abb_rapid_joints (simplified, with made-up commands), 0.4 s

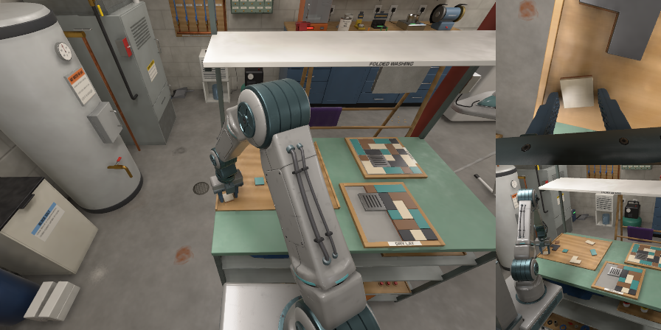R joints -25 40 5 108 -6 33 11, 491 235 26, 0 0 -100, 39 -92 0, 48. Torso joints 545. Base. Camera 4 152 717, 69 1 -72, 2 -100 0
MoveAbsJ [-24.7,39.6,5.1,108.0,-6.5,32.7,11.2], v10, fine, tool0;
g_MoveTo 47.8;
Set_torso [544.6];
Set_base [0.0,0.0,0.0];

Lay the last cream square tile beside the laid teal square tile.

MoveAbsJ [-24.6,39.6,5.1,108.1,-6.5,32.6,11.2], v10, fine, tool0;
g_MoveTo 0.0;
Set_base [0.2,0.0,0.0];
